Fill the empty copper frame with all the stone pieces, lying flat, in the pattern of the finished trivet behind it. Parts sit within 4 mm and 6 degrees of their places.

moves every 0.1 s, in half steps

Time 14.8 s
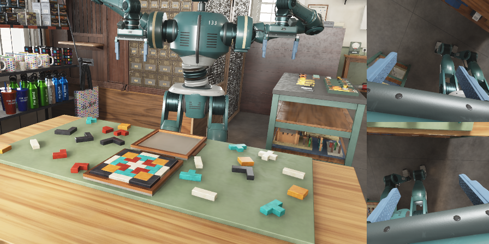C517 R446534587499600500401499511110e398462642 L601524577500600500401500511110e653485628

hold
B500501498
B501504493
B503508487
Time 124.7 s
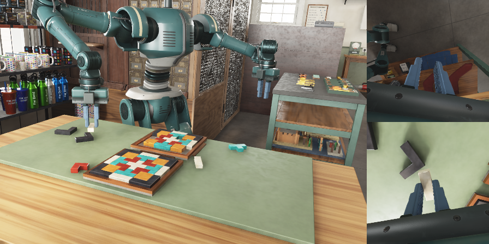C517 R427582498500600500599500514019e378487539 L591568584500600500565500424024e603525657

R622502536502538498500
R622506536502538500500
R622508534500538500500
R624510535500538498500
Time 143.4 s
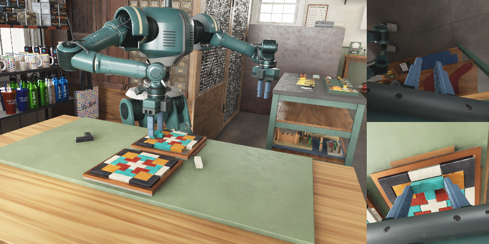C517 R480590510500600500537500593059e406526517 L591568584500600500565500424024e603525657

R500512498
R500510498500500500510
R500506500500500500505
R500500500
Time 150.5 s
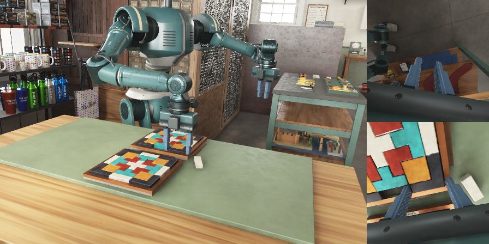C517 R500593479500600500593500463064e433535512 L591568584500600500565500424024e603525657

hold
R500498500
R500484500
R502472498500498500466
R517468487500488500500
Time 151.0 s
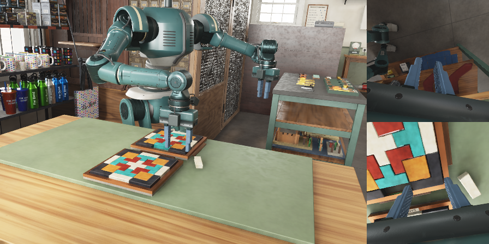C517 R501590479500600500593500464055e433534512 L591568584500600500565500424024e603525657

R534472472500474500500
R555484453500458500500
R567498443500448500500
R560516450498454500500
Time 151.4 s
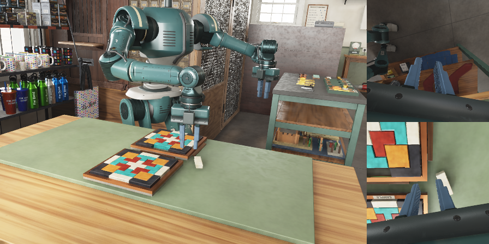C517 R511587470500600501600500491030e447530510 L591568584500600500565500424024e603525657

R544528461498466500500
R522522478498482500500
R508508491498494500500
R500502500
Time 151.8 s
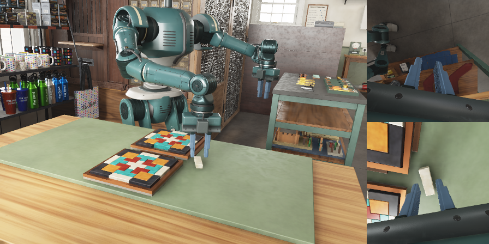C517 R517590465500600500600500507030e458529511 L592568584500600500565500424024e603525657

hold
R500504500
R500510498
R500516500500498500500
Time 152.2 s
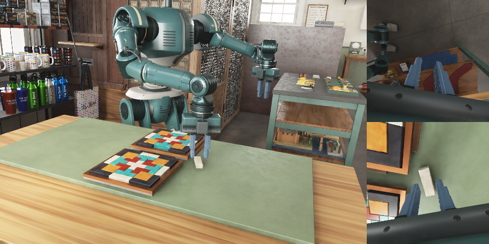C517 R517591465500600500600500507030e458529511 L591568584500600500565500424024e603525657

R498518500
R500514500500500500486
R500508500
hold
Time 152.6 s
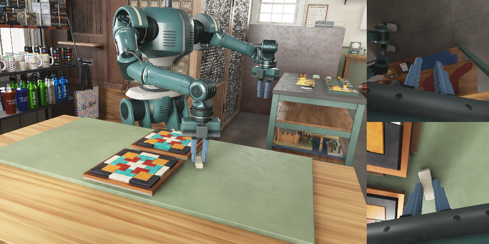C517 R517594465500600500600500507019e458530512 L591568584500600500565500424024e603525657

hold
R498498500
R500486500500500500496
R498470502500498500500
R486460510500484500500
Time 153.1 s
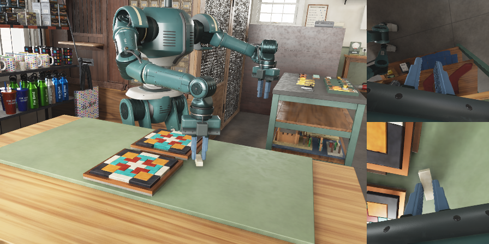C517 R516591465500600500600500508019e457529511 L591568584500600500565500424024e603525657

R470460519500468500500
R452466532500448500500
R437472544500432500500
R428484548500424500500
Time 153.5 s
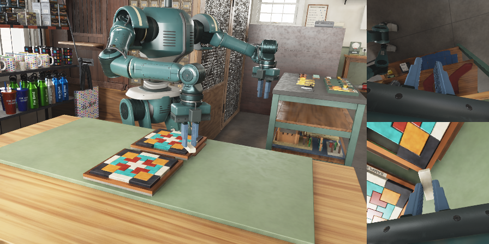C517 R507584471500600499591501542019e441528509 L591568584500600500565500424024e603525657

R428494548500422500500
R430502548500422500500
R433508547500426500500
R446518539500440500500
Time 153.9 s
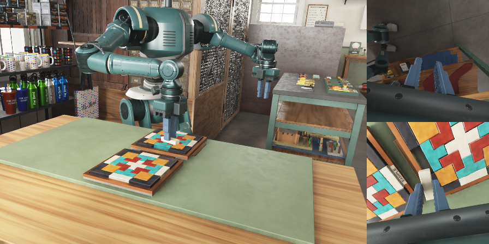C517 R492584482500600499554501584019e422526511 L591568584500600500565500424024e603525657

R460526527500458500500
R479520515502478500500
hold
hold
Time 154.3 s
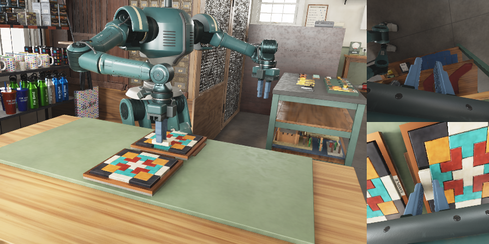C517 R487587486500600500536500593019e416525512 L591568584500600500565500424024e603525657

hold
R500506500
R500512500
R500516502
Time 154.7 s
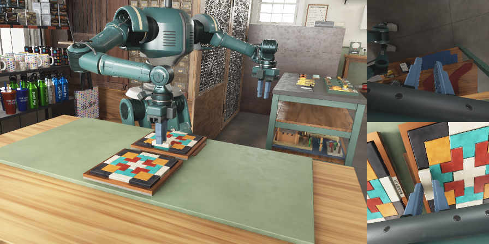C517 R487589486500600500536500593019e416526513 L591568584500600500565500424024e603525657

R500516500
R500514500
R500510500500500500510
R500506500500500500505
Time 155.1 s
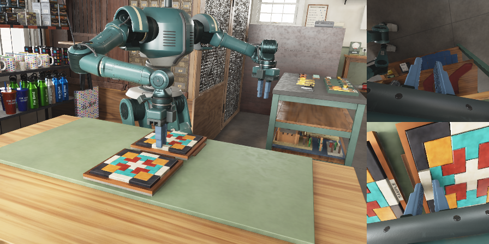C517 R487592486500600500536500593019e417527513 L591568584500600500565500424024e603525657

hold
hold
hold
hold
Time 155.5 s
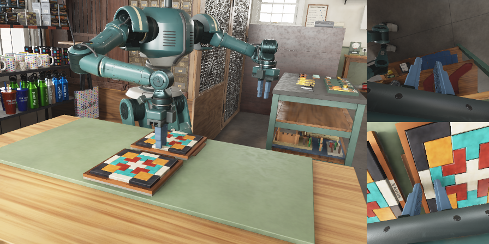C517 R487592486500600500536500593023e417527513 L591568584500600500565500424024e603525657

R500496500
R500484500
R502470502500500500540
R510460510500500500540
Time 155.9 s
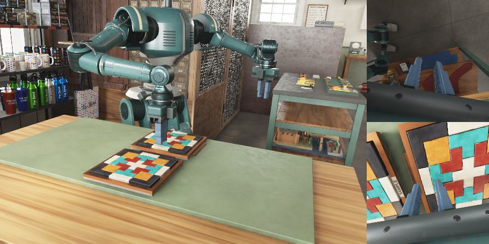C517 R487588486500600500536500593031e416526513 L591568584500600500565500424024e603525657

R523452520500500500540
R539434531500500500540
R549414541500500500540
R555404546500500500540
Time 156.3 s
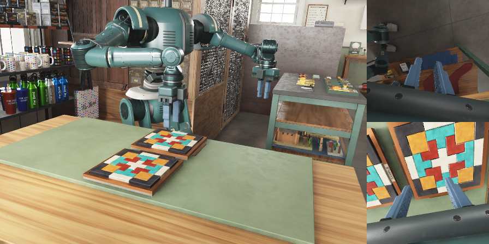C517 R494575492501600500536500593062e421523510 L591568584500600500565500424024e603525657

R553408544500500502540
R542426536500500502539
R532446526
R516472513
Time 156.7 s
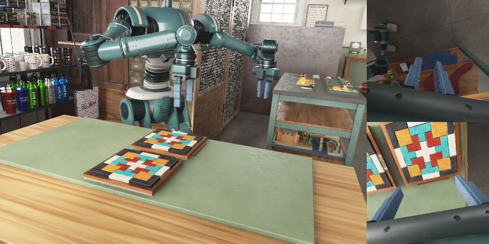C517 R504557500500600499536501593103e430520507 L591568584500600500565500424024e603525657

R505492505
hold
hold
hold
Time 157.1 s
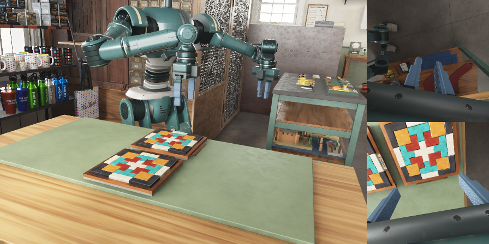C517 R504557500500600499536501593110e431520507 L591568584500600500565500424024e603525657

hold
hold
hold
hold
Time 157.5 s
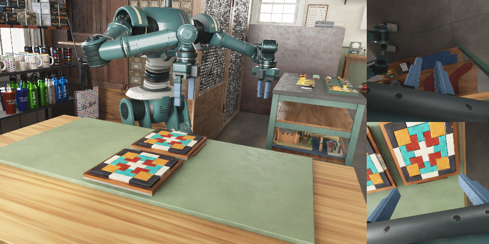C517 R504557500500600499536501593110e431520507 L591568584500600500565500424024e603525657

done
